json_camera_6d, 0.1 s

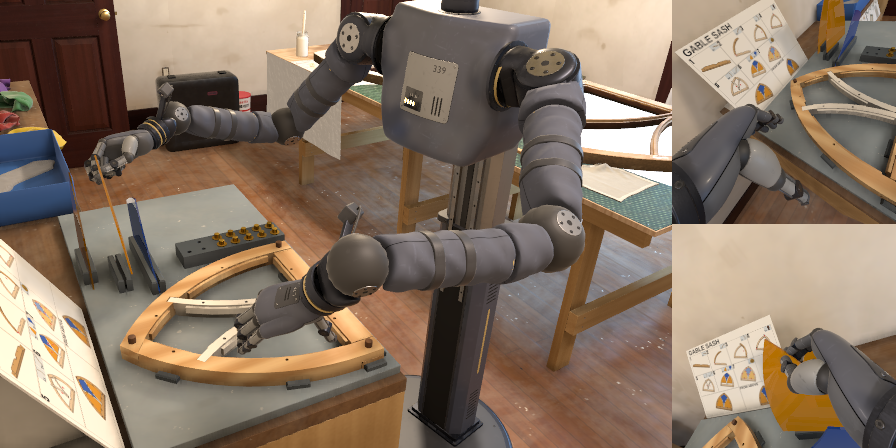R -435 -94 1229, 10 79 -60, -97 -6 -25, 0, tips 21 66 111, 20 75 127, 4 73 125, -9 40 66, -21 39 60. L -67 156 903, 5 64 76, 99 6 -11, 96, tips 15 12 123, 21 -106 124, 4 -106 125, -13 -107 122, -28 -104 102. Base. Camera 761, 3 -88 -47
{"right": {"position": [-0.435, -0.094, 1.229], "rotation": [0.233, -0.607, -0.760, -0.967, -0.063, -0.246], "gripper": 0.000, "thumb": [0.021, 0.066, 0.111], "index": [0.020, 0.075, 0.127], "middle": [0.004, 0.073, 0.125], "ring": [-0.009, 0.040, 0.066], "little": [-0.021, 0.039, 0.060]}, "left": {"position": [-0.067, 0.156, 0.903], "rotation": [0.118, -0.763, 0.635, 0.992, 0.058, -0.115], "gripper": 0.096, "thumb": [0.015, 0.012, 0.123], "index": [0.021, -0.106, 0.124], "middle": [0.004, -0.106, 0.125], "ring": [-0.013, -0.107, 0.122], "little": [-0.028, -0.104, 0.102]}, "base": [0.000, 0.000, 0.000]}

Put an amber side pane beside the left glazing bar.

{"right": {"position": [-0.432, -0.097, 1.215], "rotation": [0.213, -0.605, -0.767, -0.969, -0.031, -0.245], "gripper": 0.000, "thumb": [0.024, 0.083, 0.095], "index": [0.020, 0.059, 0.124], "middle": [0.005, 0.064, 0.122], "ring": [-0.009, 0.040, 0.066], "little": [-0.021, 0.039, 0.060]}, "left": {"position": [-0.067, 0.156, 0.903], "rotation": [0.118, -0.763, 0.635, 0.992, 0.058, -0.115], "gripper": 0.096, "thumb": [0.015, 0.012, 0.123], "index": [0.021, -0.106, 0.124], "middle": [0.004, -0.106, 0.125], "ring": [-0.013, -0.107, 0.122], "little": [-0.028, -0.104, 0.102]}, "base": [0.000, 0.000, 0.000]}
